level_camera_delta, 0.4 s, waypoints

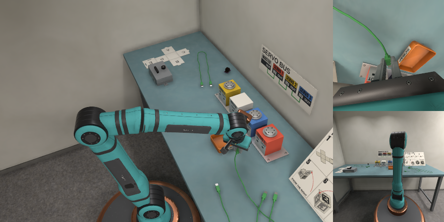R 196 1108 865, 13 97 21, -84 -1 54, 14. Base. Camera 2000, -8 69 72, 99 12 0

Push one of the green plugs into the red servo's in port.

R543516552500562499486
